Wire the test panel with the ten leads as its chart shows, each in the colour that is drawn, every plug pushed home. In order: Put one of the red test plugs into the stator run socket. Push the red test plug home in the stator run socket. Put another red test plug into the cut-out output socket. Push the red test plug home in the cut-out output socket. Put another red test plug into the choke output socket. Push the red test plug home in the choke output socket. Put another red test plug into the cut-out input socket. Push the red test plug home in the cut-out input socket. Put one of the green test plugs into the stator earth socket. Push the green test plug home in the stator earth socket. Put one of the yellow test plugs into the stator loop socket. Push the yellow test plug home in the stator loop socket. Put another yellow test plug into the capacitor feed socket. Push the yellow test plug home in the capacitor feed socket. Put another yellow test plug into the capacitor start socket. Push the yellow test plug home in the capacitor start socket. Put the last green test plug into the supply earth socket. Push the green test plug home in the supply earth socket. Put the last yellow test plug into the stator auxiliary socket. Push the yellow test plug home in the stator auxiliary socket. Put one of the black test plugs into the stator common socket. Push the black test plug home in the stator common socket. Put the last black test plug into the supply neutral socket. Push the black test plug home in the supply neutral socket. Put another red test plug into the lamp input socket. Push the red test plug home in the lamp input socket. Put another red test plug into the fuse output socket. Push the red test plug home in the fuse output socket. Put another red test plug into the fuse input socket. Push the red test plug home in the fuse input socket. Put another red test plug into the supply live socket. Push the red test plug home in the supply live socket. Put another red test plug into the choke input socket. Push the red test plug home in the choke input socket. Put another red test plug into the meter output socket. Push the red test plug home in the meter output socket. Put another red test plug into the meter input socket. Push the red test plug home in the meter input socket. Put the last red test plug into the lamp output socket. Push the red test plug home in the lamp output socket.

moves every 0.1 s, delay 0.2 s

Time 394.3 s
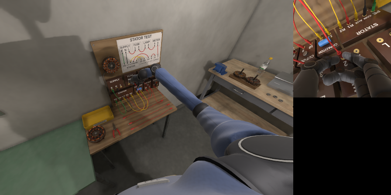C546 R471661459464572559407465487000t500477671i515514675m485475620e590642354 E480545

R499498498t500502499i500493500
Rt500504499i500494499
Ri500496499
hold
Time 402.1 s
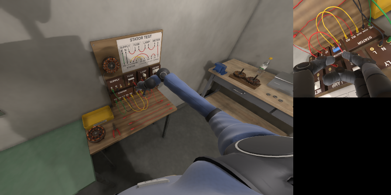C546 R490656427470570565407464496001t500468670i515509677m485475620e612640344 E480545

R540523490499516498500
R540530505499518498500
R538533514500520498500
R538534517500520498500
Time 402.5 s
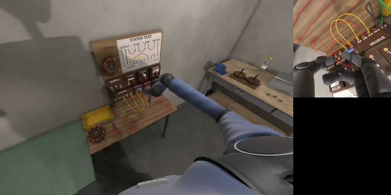C546 R504663422483570569407465512001t500468670i515509677m485475620e619639340 E480545

R537533517501520498500
R538532517501520498500e496517484
R538532517501520498500e491525477
R536533517500520498500e494522479
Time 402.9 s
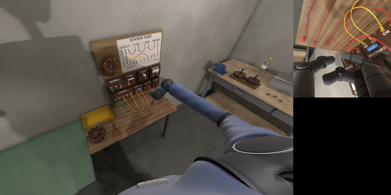C546 R521678429504570571414467538001t500468670i515509677m485475620e621642335 E480545

R537533517500520497500e500508490
R537531518501520497500e503496502
R537531518501520498500e503492509
R536532518500519498500
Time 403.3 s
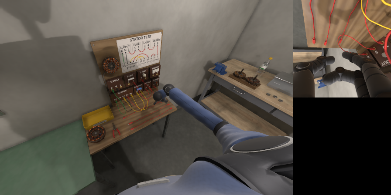C546 R540694438528571565429470564001t500468670i515509677m485475620e617653327 E480545

R535532517500518498500
R531531515500516499500
R524529512501513499500
R516528507500510499500
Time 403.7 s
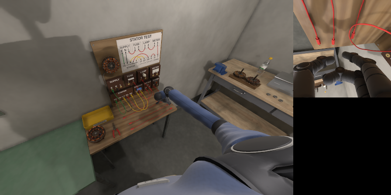C546 R555709446545570555447472580001t500468670i515509677m485475620e615652329 E480545

R509522504500506499500
R503517500500503500500
R501507499
hold
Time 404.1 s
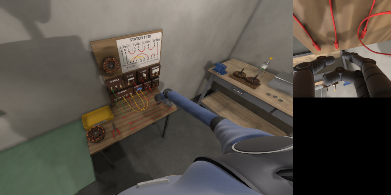C546 R560719448552569550455472585001t500468670i515509677m485475620e614649333 E480545

hold
hold
Rt500495501i500491494
hold
R499498499i500492494
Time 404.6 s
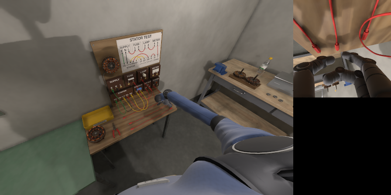C546 R561720448552569550456472585001t500468670i515508677m485475620e614649333 E480545

Ri500496496
hold
Ri500499499
hold
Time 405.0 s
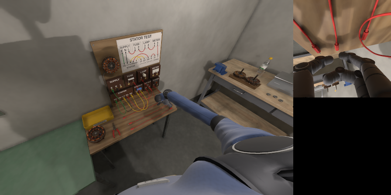C546 R561720448552570550456472585001t500463671i515498669m485475620e614649333 E480545

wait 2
R499500500500503500500
R498503500500506500500
R497505500500509501500
R497506501500511501500
R498507501501511500500
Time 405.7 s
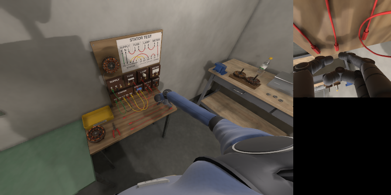C546 R560721448554570547461472588001t500463671i515498669m485475620e609653333 E480545

R498508500501509500500
R499509500500506500500
R500508499
R500505499
